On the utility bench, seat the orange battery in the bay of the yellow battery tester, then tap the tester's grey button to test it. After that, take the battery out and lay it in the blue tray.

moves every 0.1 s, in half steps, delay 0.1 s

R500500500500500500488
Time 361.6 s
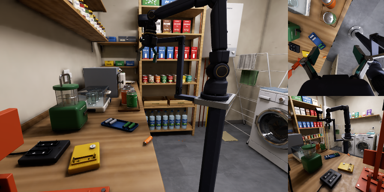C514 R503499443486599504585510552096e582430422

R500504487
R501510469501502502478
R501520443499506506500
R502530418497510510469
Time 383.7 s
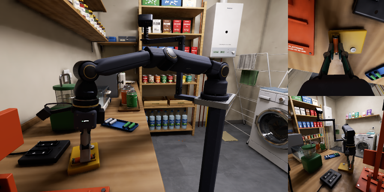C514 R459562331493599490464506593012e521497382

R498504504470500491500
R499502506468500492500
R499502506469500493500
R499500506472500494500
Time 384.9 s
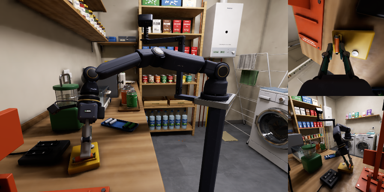C514 R458562333503589454467544583019e513494404

R500498500503500500500
R502498499516500505500
R503498498529500508500
R504500495535500509500
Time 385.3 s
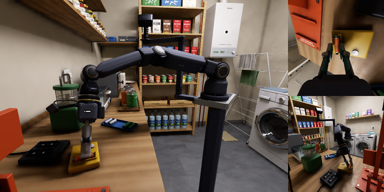C514 R459561332501592462466536587020e514493402

R503502498539500510500
R505502496536500510500
R504504495530500509500
R503506498522500506500
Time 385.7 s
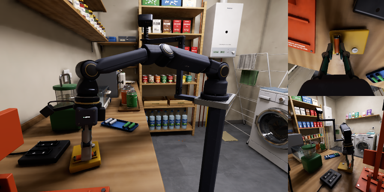C514 R459562332494599488464509593019e519494388

R502504499512500503500
R500502500
hold
hold
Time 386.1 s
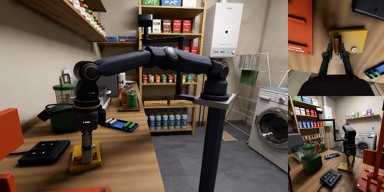C514 R460563331491600496464500593019e521497381

hold
R498498501491500492500
R497498502483500485480
R498500504489500489500
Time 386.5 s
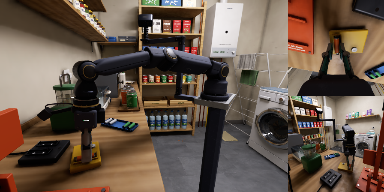C514 R459562332495600492464506593019e521498382

hold
R502502499
hold
hold
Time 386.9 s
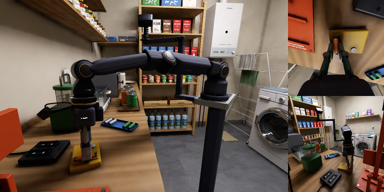C514 R459562332499599489464510593013e520500383

hold
hold
hold
hold
R501500502
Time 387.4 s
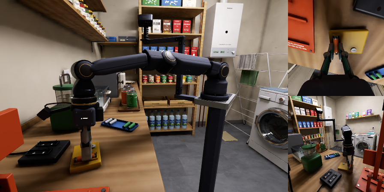C514 R459562332499599489464510593012e520500383

R502500503
R508498507
R512498509
R516498511
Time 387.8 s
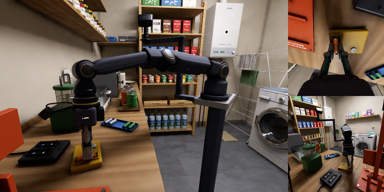C514 R460562333499599489464510593012e519497385

R516498511
R512498509
R508500507499500498510
R504498502500500500507
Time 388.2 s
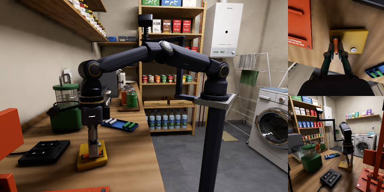C514 R463562335499599489464510593012e519490390

hold
R500500500
hold
hold
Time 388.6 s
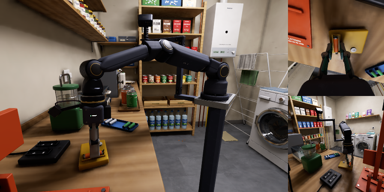C514 R464562335498599489464510593022e519489391

hold
hold
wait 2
R502502499512500499500
R502502499523500497500
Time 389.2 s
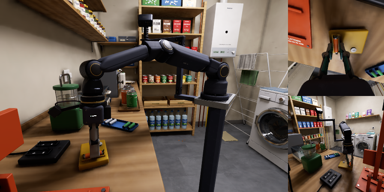C514 R464562335499599489464510593019e519489391

R503504498518500496500
R502508499
R500506500501500502500
hold
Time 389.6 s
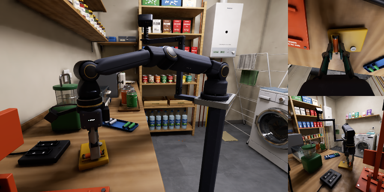C514 R464562335500600500465500594019e521496382

hold
R500504500500500500490
R500504500500500500490
R500504500500500500490
hold
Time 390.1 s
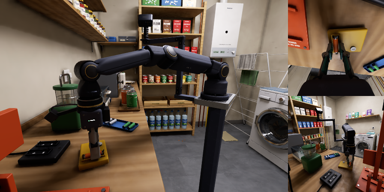C514 R464562335500600500465500593019e521496383

R500504500500500500491
R500504500500500500486
hold
hold
hold
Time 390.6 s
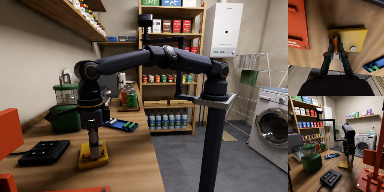C514 R464562335500600500464500593013e521496383

hold
hold
hold
R498504501488500494500
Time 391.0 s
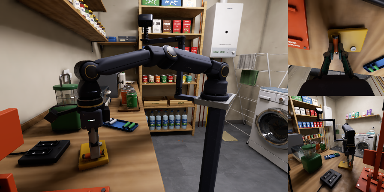C514 R464562335500600500464500593013e521496383

R500504503474500490500
R499502506468500492500
R501502504468500495500
R501504504468498497500
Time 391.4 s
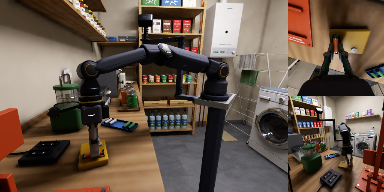C514 R464562336505598482465519592013e518493391

R501504504470498501500
R502504503483500501500
R501504502496500501500
hold
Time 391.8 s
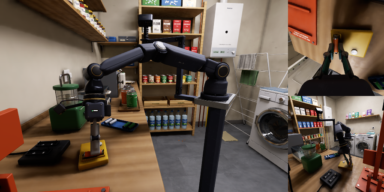C514 R464562336505594466464534587013e515489403

hold
R502506503487498503500
R501506504474498505500
R502504506469496506500
R504502505472496509500e493510569
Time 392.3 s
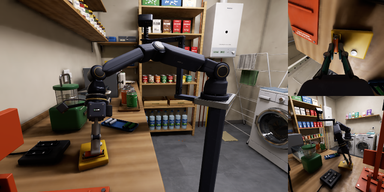C514 R464562337504590457463542583013e514488410

R504502505477496516500
R504500502484496518500
R501496502491498517500
R499490498495500516500
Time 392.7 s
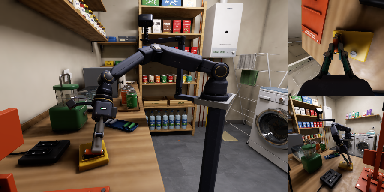C514 R464561337496581441456551574013e513488422

R496482498499502511500
R496480498502502506500
R498484497504502505500
R499492498
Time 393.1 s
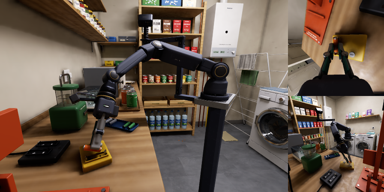C514 R464558337489580440452548573013e515484424

R500496500501500502500
hold
R500500500
hold
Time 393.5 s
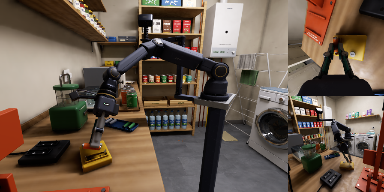C514 R463557337487580442451546574013e515482423

R498498501
R500488503501506502500
R502476506503514500500
R505474516506528498500
R506480524509540495500
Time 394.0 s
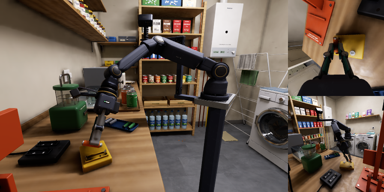C514 R464555338484581443455545577013e517479422

R508486529508548497500
R507488535505552496500
R507490538502552496500
R507494538499550496500
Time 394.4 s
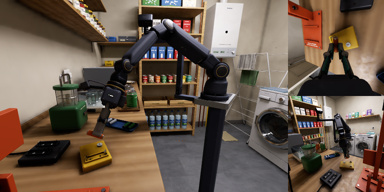C514 R465551344468584455486542590013e526462415

R506496541496550495500
R506496541495552496500
R506498543492550496500
R506498546488550494500
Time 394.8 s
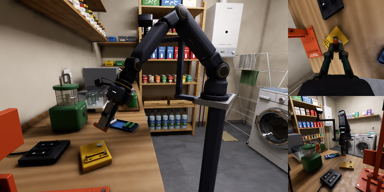C514 R466550353456584468522545587013e537453404

R507500548484550492500
R507502548483550491500
R507504548483548488500
R506504546482546486500
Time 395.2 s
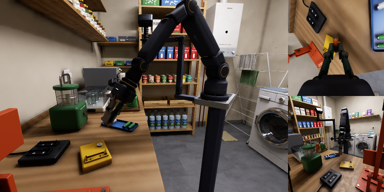C514 R468550364450583477555552566013e543449400

R505504549482548481500
R504504548484548477500
R503506546486546475500
R504508545490546475500
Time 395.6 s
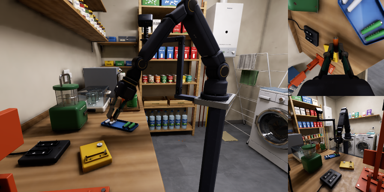C514 R469551374455587483581548533013e543447403

R504508545493548472500
R502508542494546469500
R501512540495546468500
R501514537500546467500
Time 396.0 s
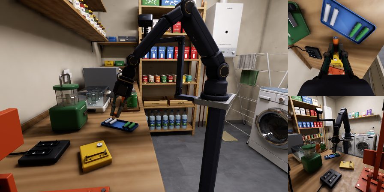C514 R469552384470595491595530498013e541449404

R501518534503544468500
R501522530504540469500
R500528523503528475500
R501532517502516483500
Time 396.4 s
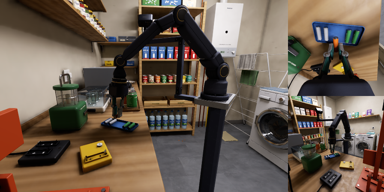C514 R470556392492600499594507465013e534456402

R500524510
R500514503500502500500
hold
hold
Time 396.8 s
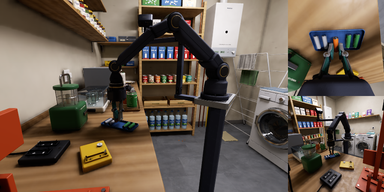C514 R470561394500600500591500458013e530461402

hold
R500508497
R500518497
R502520499
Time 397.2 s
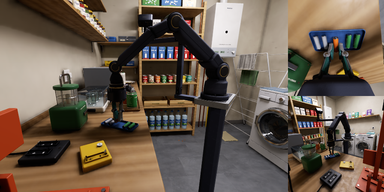C514 R470562394500600500591500458013e530461402

R500518500
R500514500
R500508500
R500504500
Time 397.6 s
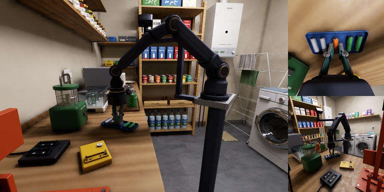C514 R470566394500600500591500458013e528463401

hold
hold
R500502500500500500510
hold
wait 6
